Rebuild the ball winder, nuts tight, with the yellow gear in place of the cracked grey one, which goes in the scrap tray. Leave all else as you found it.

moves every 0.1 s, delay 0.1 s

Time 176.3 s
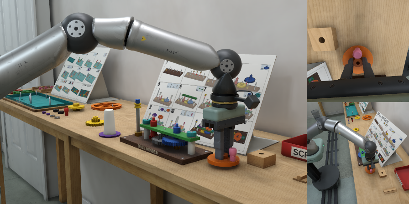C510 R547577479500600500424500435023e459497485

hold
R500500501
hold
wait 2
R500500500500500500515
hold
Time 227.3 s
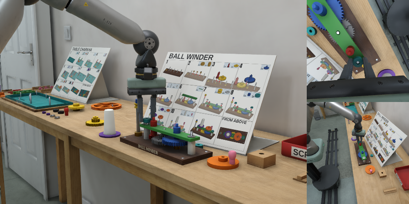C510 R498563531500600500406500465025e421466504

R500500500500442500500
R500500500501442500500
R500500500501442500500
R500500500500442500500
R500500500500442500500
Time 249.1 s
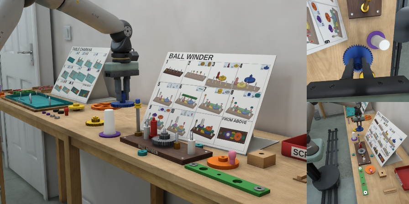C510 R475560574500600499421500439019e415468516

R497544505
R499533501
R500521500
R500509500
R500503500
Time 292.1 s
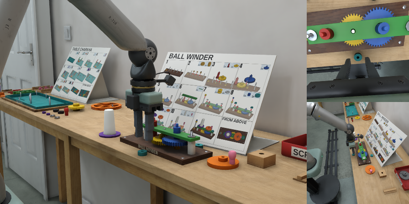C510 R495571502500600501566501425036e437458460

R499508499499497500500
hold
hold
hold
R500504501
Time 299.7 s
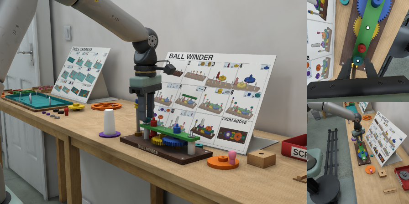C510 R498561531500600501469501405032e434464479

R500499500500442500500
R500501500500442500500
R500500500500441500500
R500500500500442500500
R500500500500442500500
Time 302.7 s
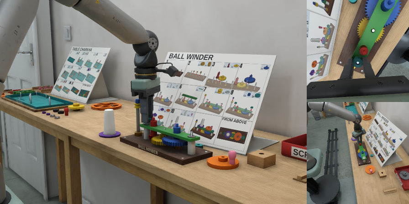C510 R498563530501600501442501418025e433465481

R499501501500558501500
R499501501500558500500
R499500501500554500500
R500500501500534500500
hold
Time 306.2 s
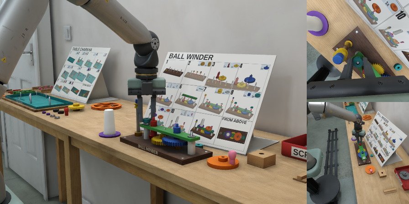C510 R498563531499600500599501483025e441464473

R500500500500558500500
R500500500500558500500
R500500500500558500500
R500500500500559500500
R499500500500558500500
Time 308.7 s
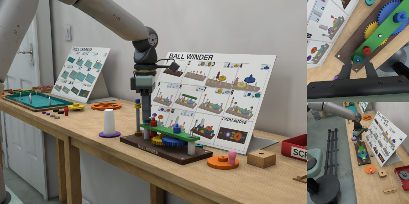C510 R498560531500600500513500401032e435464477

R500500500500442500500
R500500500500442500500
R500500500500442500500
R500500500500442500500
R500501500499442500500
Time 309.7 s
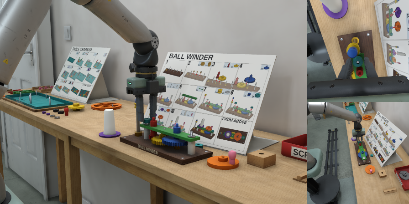C510 R498563531500600500570500572032e445464469

R500501500500450500481
R500500499500492500500
R500500500500536500500
R500500500500555500500
R500500500500558500500
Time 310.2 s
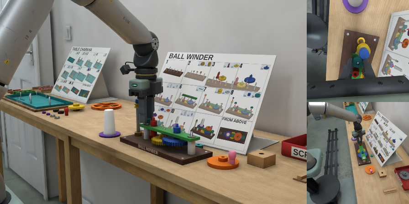C510 R498563531500600499575501567025e445464470

R500500500500558500500
R500500500500559500500
R500500500500558500500
R500500500500558500500
R500500500500558500500
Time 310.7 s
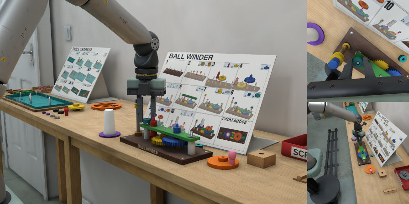C510 R498563531499600500592501461025e440464474

R500500500500558500500
R499500500500558500500
R499500500500558500500
R499500500500558500500
R499500500500558500500
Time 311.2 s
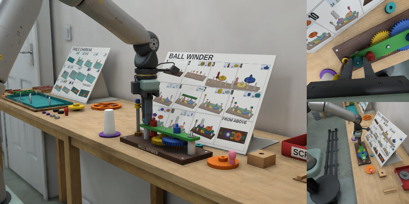C510 R498563530500600501506501400025e436464479

R499500500500558500500e488503513
R499500501500558500500
R499500501500558500500
R500500501500558500500
R500500501500558500500
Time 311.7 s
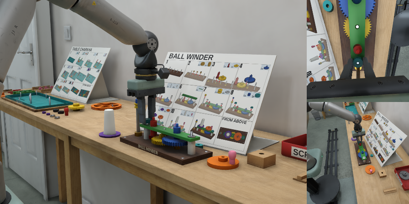C510 R498564530501600500413501451025e430466485

R500500501500554500500
R500500501500533500500
R500500501500511500500
R500500501500502500500
hold
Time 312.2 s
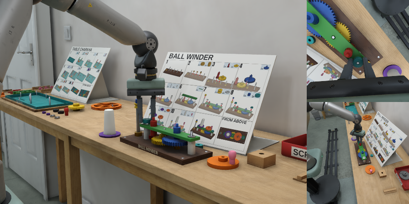C510 R498564530501600500400501502025e427467488

R500500501500495500510
R500500501500474500507
R500499501500452500500
R500496500500444500500
R500494500500442500500
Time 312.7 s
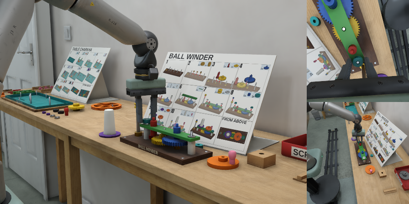C510 R498563531501600500416501445032e430466484

R500493500500442500500
R500494500500442500500
R500497500499441500500
R500499499499442500500
R500500500500442501500
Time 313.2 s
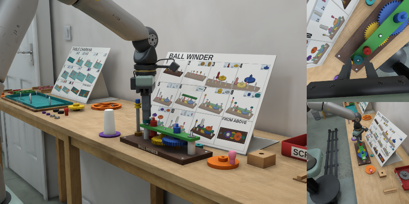C510 R498560531500600500513500401032e435464478

R500500500500442501500
R500501500500442500500
R500500500500442500500
R500500500500442500500
R500501500500442500500
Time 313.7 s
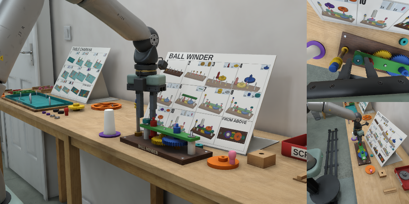C510 R498560531500600500595500469032e440463473

R500503500500442500500
R500505500500442500500e507501496
R500506500500442500500
R500507500500442500500
R500505499500442500500
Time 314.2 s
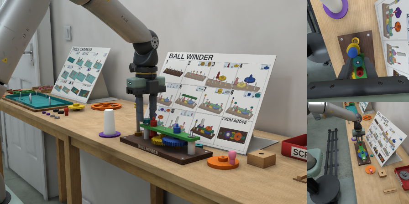C510 R498563531500600500569501572032e445464470

R500501500500450500481
R500500500500492500500
R500500500500536500500
R500500500500555500500
R500500500500559500500
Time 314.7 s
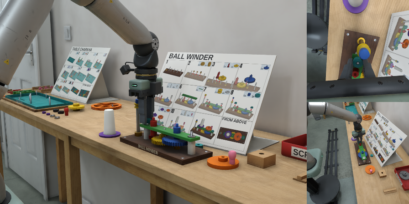C510 R498563531499600500575501567024e445464470

R500500500500559500500
R500500500500558500500
R500500500500558500500
R500500500500558500500
R500500500500558500500
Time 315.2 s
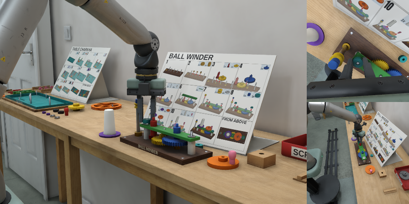C510 R498564531499600500592501461024e440464474

R499500500500558500500
R499500500500558500500
R499500500500558500500
R499500500500558500500e488502512
R499500500500558500500
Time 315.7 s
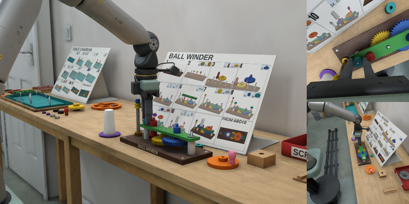C510 R498564531500600501506501400024e435464479

R499500500500558500500
R499500501500559500500
R499500501500558501500
R499500501500558501500
R499500501500558500500
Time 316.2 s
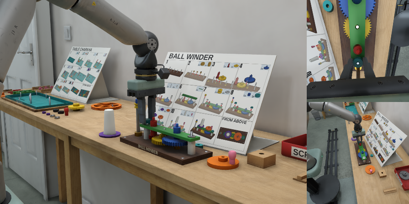C510 R498564530500600500408501462024e429466485

R499500501500554500500
R500500501500533500500
R500500501500511500500
hold
hold
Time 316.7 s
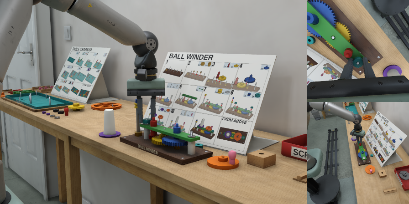C510 R498564530500600500400500502024e427467488

R500500501500476500510
R500500501500453500508
R500497501500444500500
R500494500500444500500
R500492500500445500500
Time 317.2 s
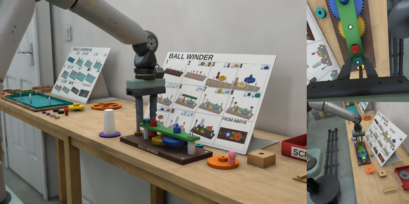C510 R498562531500600500428500431032e431465483

R500493500500445500500
R500496500500445500500
R500499500500445500500
R500500500500445500500
R500500500500445500500
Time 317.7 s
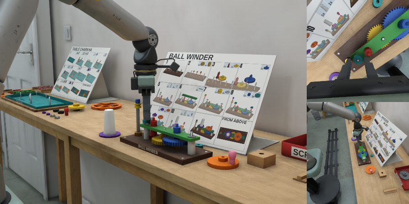C510 R498560531500600501525501403032e435463477

R500500500499446500500e506500495
R500500500499445500500
R500501500500445500500
R501500499500445500500
R500501500500445500500
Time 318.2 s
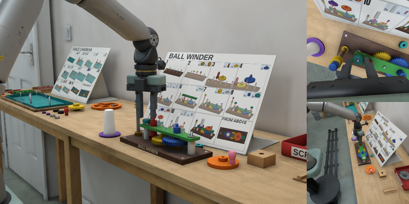C510 R498560531500600500599500485032e439463473

R500503500500446500500
R500505500500445500500
R500507500500445500500
R500506500500445500500
R500504500500445500500
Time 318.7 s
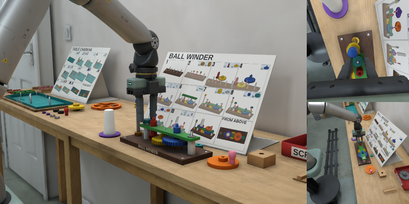C510 R498563531500600500570500572032e445464469

R500502500500445500500
R500501500500453500480
R500500500500493500500
R500500500500535500500
R500500500500554500500e488498511
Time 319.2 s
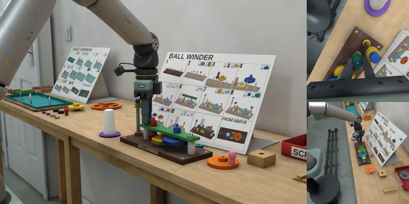C510 R498564530500600500542500591025e447465468

R500500500500558500500
R500500500500558500500
R500500500500557500500
R500500501500557500500
R500500501500557500500
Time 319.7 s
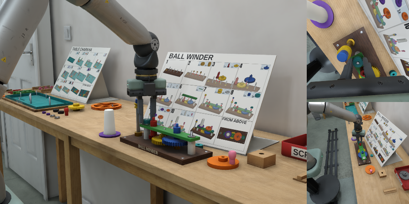C510 R498564530500600500600500493025e441464473

R500500501500557500500
R500500500500557500500
R500500500500557500500
R500500501500557500500
R500500501500557500500
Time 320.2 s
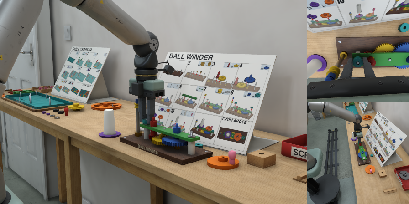C510 R498564530500600500549500413025e436464478

R500500501500557500500
R500500501500557500500
R500500501500557500500
R500500500500557500500
R500500500500557500500e488504513
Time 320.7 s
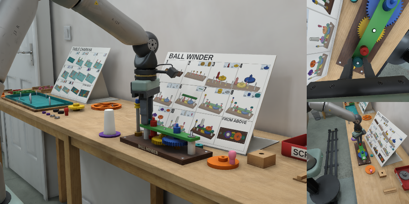C510 R498564531500600500436500423025e432465483

R500500500500558500500
R500500500500559500500
R500500500500559500500
R500500500500555500500
R500500500500534500500
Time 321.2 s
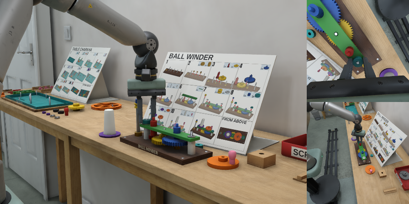C510 R498564531500600500400500509025e426468490

R500500500500512500500
hold
hold
R500500500500501500510
R500500500500501500508
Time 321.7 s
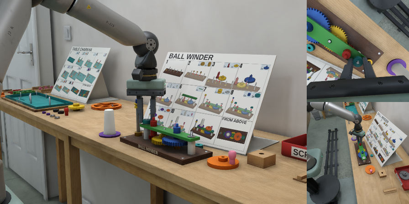C510 R498564531500600500402500518034e425468491

R500498500
R501489499500499500500
R503479498500494500504
R508477496500484500500
R514480495500473500500
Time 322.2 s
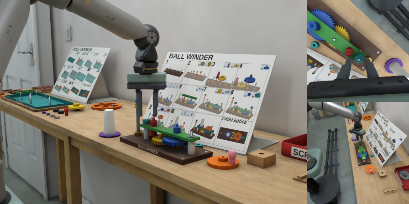C510 R499556530500600500400500507036e426466487

R520488492500463500500
R522496491500456500500
R524503491500453500500
R524507490500453500500
R524511490500453500500
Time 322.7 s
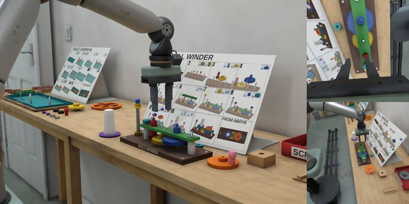C510 R512555525500600500427500432036e437467483

R524512490500453500500
R524513491500453500500
R524514490500453500500
R524516490500453500500
R524517490501453500500
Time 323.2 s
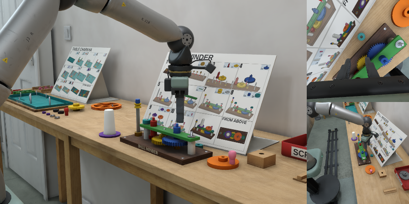C510 R525562519500600500509500400036e450472480

R523519491501454500500
R522520491500458499500e521513497
R516521493500468499500
R509518496500480500500
R504510498500491500500
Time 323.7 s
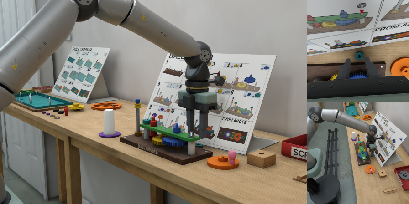C510 R535574515499600500570501429036e461479477

R501503500
R500500500
hold
R500501500
R500504500
R500509500
